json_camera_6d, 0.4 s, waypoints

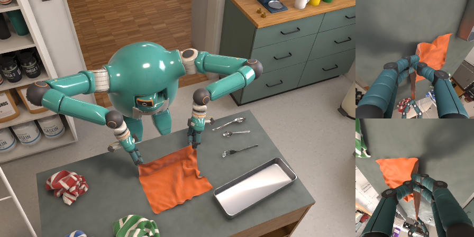R -168 184 1349, 34 77 54, -30 -46 84, 0, tips 0 0 144, 12 1 146, -12 0 146. L 70 119 1402, -12 89 44, 30 46 -83, 0, tips 0 1 143, 12 1 146, -12 -2 147. Base. Camera 2101, -1 -66 -76
{"right": {"position": [-0.168, 0.184, 1.349], "rotation": [-0.893, 0.444, -0.073, -0.297, -0.461, 0.836], "gripper": 0.000, "thumb": [0.000, 0.000, 0.144], "index": [0.012, 0.001, 0.146], "middle": [-0.012, 0.000, 0.146]}, "left": {"position": [0.070, 0.119, 1.402], "rotation": [0.945, -0.034, 0.326, 0.305, 0.460, -0.834], "gripper": 0.000, "thumb": [0.000, 0.001, 0.143], "index": [0.012, 0.001, 0.146], "middle": [-0.012, -0.002, 0.147]}, "base": [0.000, 0.000, 0.000]}

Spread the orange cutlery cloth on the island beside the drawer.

{"right": {"position": [-0.181, 0.180, 1.401], "rotation": [-0.894, 0.443, -0.072, -0.299, -0.467, 0.832], "gripper": 0.000, "thumb": [0.000, 0.023, 0.128], "index": [0.012, -0.018, 0.135], "middle": [-0.012, -0.018, 0.135]}, "left": {"position": [0.057, 0.114, 1.455], "rotation": [0.942, -0.045, 0.334, 0.309, 0.508, -0.804], "gripper": 0.000, "thumb": [0.000, -0.021, 0.129], "index": [0.012, 0.020, 0.134], "middle": [-0.012, 0.018, 0.135]}, "base": [0.000, 0.000, 0.000]}
